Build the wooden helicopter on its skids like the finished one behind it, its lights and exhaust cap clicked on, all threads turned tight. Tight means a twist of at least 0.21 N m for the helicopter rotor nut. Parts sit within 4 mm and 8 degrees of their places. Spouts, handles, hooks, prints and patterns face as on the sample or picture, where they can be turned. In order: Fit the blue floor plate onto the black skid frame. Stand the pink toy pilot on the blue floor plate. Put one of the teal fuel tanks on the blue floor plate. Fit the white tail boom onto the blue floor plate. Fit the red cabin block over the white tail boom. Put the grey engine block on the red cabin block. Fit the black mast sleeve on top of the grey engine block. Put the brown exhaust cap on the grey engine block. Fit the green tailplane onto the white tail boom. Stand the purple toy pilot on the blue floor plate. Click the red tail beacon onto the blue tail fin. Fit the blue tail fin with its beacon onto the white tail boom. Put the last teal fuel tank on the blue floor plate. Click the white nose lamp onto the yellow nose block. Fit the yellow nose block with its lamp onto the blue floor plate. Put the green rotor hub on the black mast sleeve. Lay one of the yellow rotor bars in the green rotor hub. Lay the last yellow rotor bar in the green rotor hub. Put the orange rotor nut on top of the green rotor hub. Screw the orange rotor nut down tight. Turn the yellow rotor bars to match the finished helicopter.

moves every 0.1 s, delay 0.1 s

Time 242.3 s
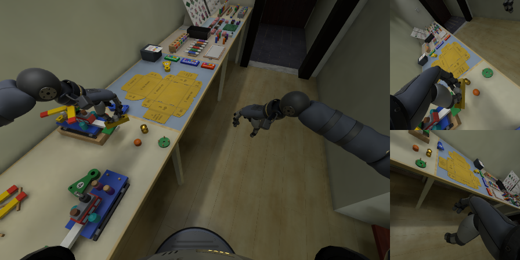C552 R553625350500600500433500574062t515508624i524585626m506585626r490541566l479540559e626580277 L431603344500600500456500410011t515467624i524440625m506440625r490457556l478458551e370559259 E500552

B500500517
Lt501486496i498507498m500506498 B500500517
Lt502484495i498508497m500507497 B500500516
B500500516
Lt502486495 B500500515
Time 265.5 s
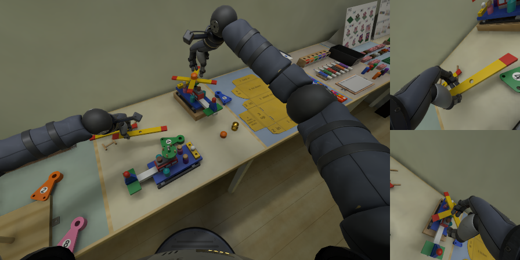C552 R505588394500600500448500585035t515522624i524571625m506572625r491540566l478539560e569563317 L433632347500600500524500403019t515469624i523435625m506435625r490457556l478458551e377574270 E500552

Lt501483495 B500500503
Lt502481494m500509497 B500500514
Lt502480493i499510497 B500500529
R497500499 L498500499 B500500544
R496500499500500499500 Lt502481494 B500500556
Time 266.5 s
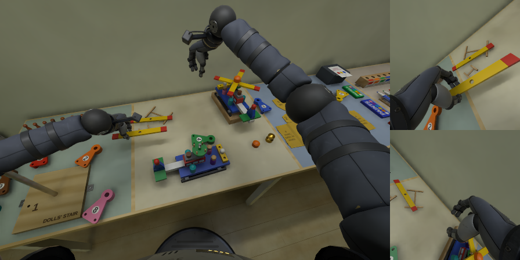C552 R505588394500600500448500586035t515522624i524571625m506572625r491540566l478539560e566562318 L433632347500600500524500403019t515469624i524435625m507435625r490457556l478458551e376574266 E500552

Lm499508497 B500500557
Lt502484495 B500500545
Lt501486496i499508498m499507498 B500500532
R502500500 L502499500i499507498 B500500517
R503500500 Lt501487496
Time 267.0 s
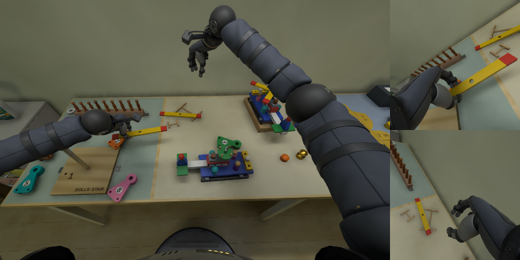C552 R505588394500600500448500586035t515522624i524571625m506572625r491540566l478539560e569562317 L433632347501600501524500403019t515469624i523435625m506435625r490457556l478458551e377574269 E500552

R503500500 L503500501m500506498
L502500501t501488497
Li500506498
hold
hold
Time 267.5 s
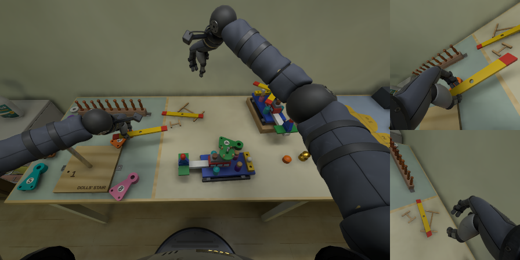C552 R505588394500600500448500586035t515522624i524571625m506572625r491540566l478539560e569562317 L433632347500600500524500403020t515470624i523435625m506435625r490457556l478458551e377575269 E500552

hold
L508497497
L517494494500501500500
L528491491500502500500
L537488488500502500500
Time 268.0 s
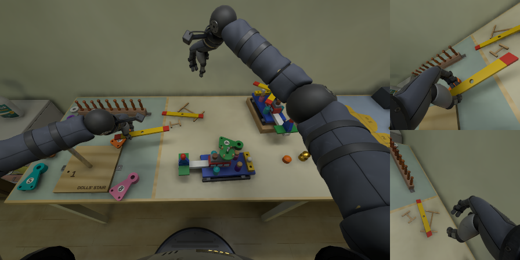C552 R505588394500600500448500586035t515522624i524571625m506572625r491540566l478539560e569563317 L436631346500600500524500403020t515470624i524435625m506435625r490457556l478458551e378575271 E500552

L544485486501502500500
L547484485501502501500e523508528
L549484485500503501500e528507531
L549484485500503500500e532508531
L548484484500503500500e535508530
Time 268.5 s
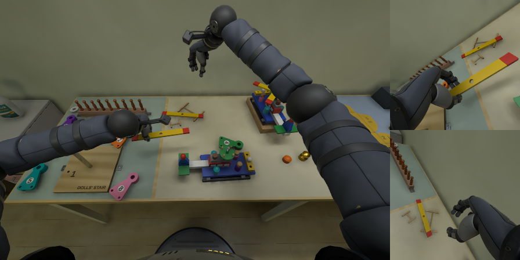C552 R505588394500600500448500586035t515522624i524571625m506572625r491540566l478539560e569562317 L460623339500600502519502402020t515470624i524435625m506435625r490457556l478458551e389580284 E500552

L548484484e539507531
L549484484500502500500e544505530
L549485484500503500500e546503527
L548484484500503500500e547494527
L548485484500503500500e546478529
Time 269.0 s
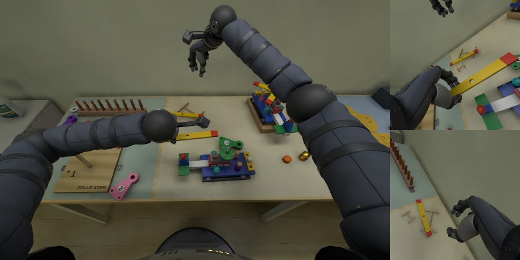C552 R505588394500600500448500586035t515522624i524571625m506572625r491540566l478539560e569563317 L489614330500600502514502401020t515470624i524435625m506435625r490457556l478458551e416582303 E500551

L549486484501503500500e548467528
L549489485501503500500e549464523
L545497485500502500500e547470516
L538504487500502500500e540475510
L525508492e526479506
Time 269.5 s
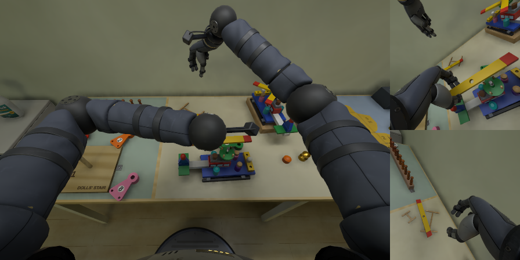C552 R505588394500600500448500586035t515522624i524571625m506572625r491540566l478539560e569563317 L512609322499600503510503401020t515470624i524435625m506435625r490457556l478458551e437568314 E500551

L512509496e513485503
L504507498e506493501
hold
L500500500
hold
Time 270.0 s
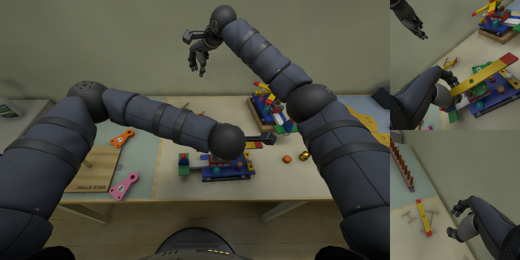C552 R505588394500600500448500586035t515522624i524571625m506572625r491540566l478539560e569562317 L520612320499600503509503400020t515470624i524435625m506435625r490457556l478458551e445561316 E500552

hold
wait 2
L500501501498500500500
L500503502496500500500
L500505501
L500506500
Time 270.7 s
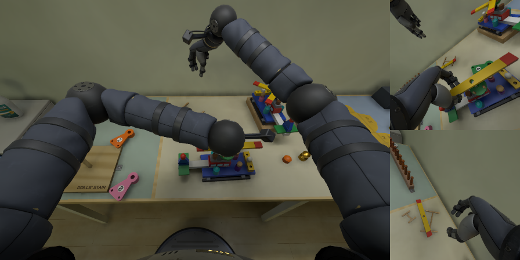C552 R505588394500600500448500586035t515522624i524571625m506572625r491540566l478539560e569562317 L520613321499600500509500400020t515470624i524435625m506435625r490457556l478458551e444562315 E500552

L500506500
L500506500
hold
L500501500
hold
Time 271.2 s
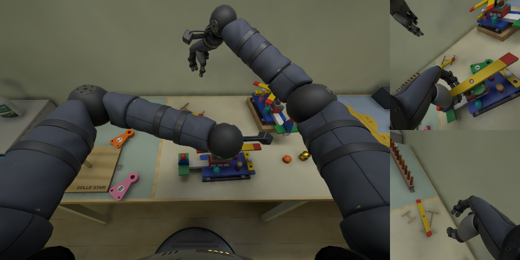C552 R505588394500600500448500586035t515522624i524571625m506572625r491540566l478539560e569562317 L520616321499600500509500400020t515470624i524435625m506435625r490457556l478458551e444564315 E500552

hold
L500503499
L500507499500500499500
L500509500
L500510500
L500511500
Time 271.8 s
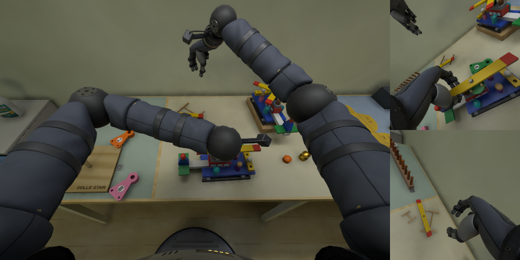C552 R505588394500600500448500586035t515522624i524571625m506572625r491540566l478539560e569562317 L520618321500600500509500400020t515470624i524435625m506435625r490457556l478458551e444565315 E500552

L500510500
L500506499
hold
L500500500
hold
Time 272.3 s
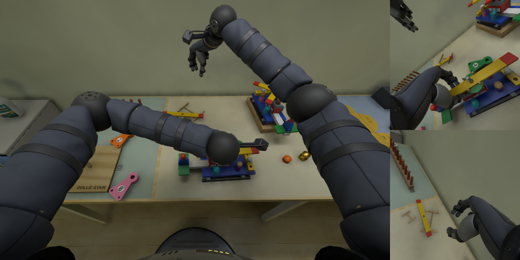C552 R505588394500600500448500586035t515522624i524571625m506572625r491540566l478539560e569562317 L520622321500600500509500400020t515470624i524435625m506435625r490457556l478458551e444568315 E500552

R500501500 Lt501490497i499504499m500504498
R500507500500503501500 Lt500497499i500501500m500501500
R499515500500506502500 Lt500501500i500499500m500499500
R499526500499509503500 Lt500502500i500498500m500498500
R499535500499512504500 Lt500503500i500497500m500497500
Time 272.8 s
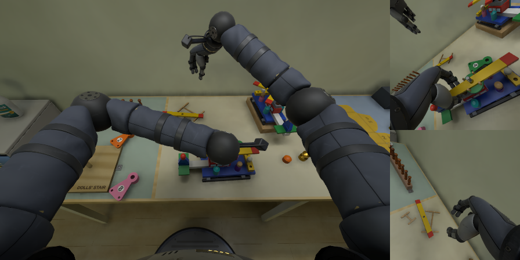C552 R504594394497600499455500589035t515522624i524571625m506572625r491540566l478539560e569567316 L520622321500600500509500400023t515471624i524433625m507433626r490457556l478458551e444568315 E500552

R500543500499515505500 Lt500504500i500496500m500496500
R499547500499517505500 Lt500506500r500502504l501502504
R499548499499518505500 Lt500504500l500501503
R498548499499518505500e496524492 L500499499r500502507l501502506
R498549499499518505500e494522492 L499493500r500501504l500501503
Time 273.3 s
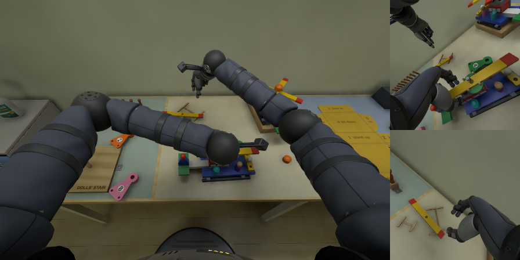C552 R504616394489599499482499598035t515522624i524571625m506572625r491540566l478539560e570578313 L520622321500600500509500400033t515477624i524429625m507429626r490459559l478460554e444567315 E500552

R499548500499518506500 L497486501t500504500i500496500m500496500r500500504l500500503
R499544499499516505500 L487483503500503500500t500508500i500492500m500492500r500500502l500500502
R499539499499513504500 L476483506500507500500t500508500r500500502e468484499
R499529500500508502500 L464487509500511500500r500500502e451482495
R499519500500504501500 L456493510500513500500l501500501
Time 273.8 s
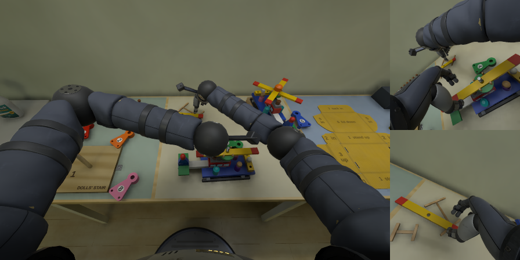C552 R503642394480598501511501599035t515522624i524571625m506572625r491540566l478539560e564591308 L510615323500600500499500400048t515485624i524422625m507421626r490459565l478461558e430561314 E500551

R500509500 L453499511500514500500r500501501
L453503512500514500500
R500500500 L454510511500514500500e441496469
L456517510500513500500e447500466
L461519509500512500500e457503467
